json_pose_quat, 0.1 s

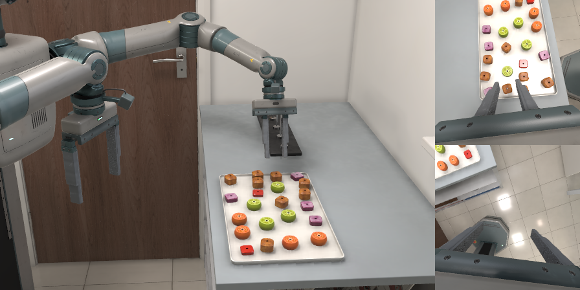R 486 -191 1075, 0 0 -100, 0 -100 0, 128. L 689 424 920, 19 -33 -93, -86 -51 1, 43. Base. Camera 1161 -1058 1644, -37 83 -41, 91 41 0
{"right": {"position": [0.486, -0.191, 1.075], "rotation": [0.000, 1.000, 0.000, -0.001], "gripper": 0.128}, "left": {"position": [0.689, 0.424, 0.920], "rotation": [0.097, 0.854, -0.483, 0.166], "gripper": 0.043}, "base": [0.000, 0.000, 0.000]}

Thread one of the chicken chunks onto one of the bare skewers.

{"left": {"position": [0.693, 0.431, 0.898], "rotation": [0.091, 0.882, -0.421, 0.189]}, "base": [0.000, 0.000, -0.001]}
